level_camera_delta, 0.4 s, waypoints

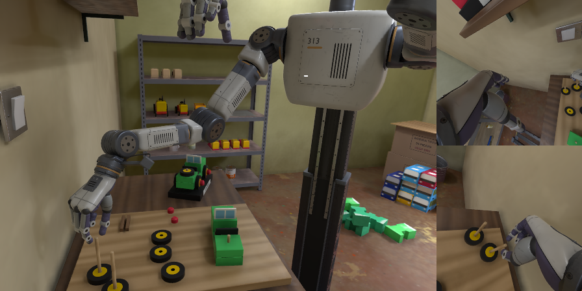R -275 408 586, -2 100 -3, -44 -3 -90, 11, tips 15 28 124, 15 65 126, 6 43 74, -10 40 66, -21 39 59. L -17 -35 506, 0 100 0, 55 0 84, 96, tips 15 12 123, 21 -106 124, 4 -106 125, -13 -107 122, -28 -104 102. Base. Camera 1351, 1 30 96, 100 -3 0

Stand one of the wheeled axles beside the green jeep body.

R500518499500500500490t500507500i501492500m500500499r500500500l500500500 L500500499 B500500500
